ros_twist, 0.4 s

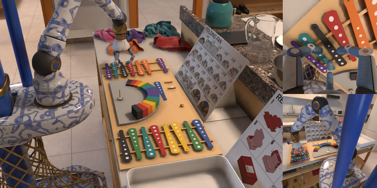R 401 319 843, 0 0 -100, 44 -90 1, 40, tips 0 -28 132, 24 14 133, -24 14 133. Base. Camera 216 -1170 1573, 16 84 -52, 98 -20 -2

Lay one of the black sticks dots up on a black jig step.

twist: {linear: {x: -0.006, y: 0.003, z: -0.056}, angular: {x: 0.00, y: 0.00, z: 0.00}}
gripper: {position: 0.039}
thumb: {thumb_x: 0.000, thumb_y: 0.000, thumb_z: 0.000}
index: {index_x: 0.000, index_y: 0.000, index_z: 0.000}
middle: {middle_x: 0.000, middle_y: 0.000, middle_z: 0.000}
cmd_vel: {linear: {x: 0.000, y: 0.000}, angular: {z: 0.000}}
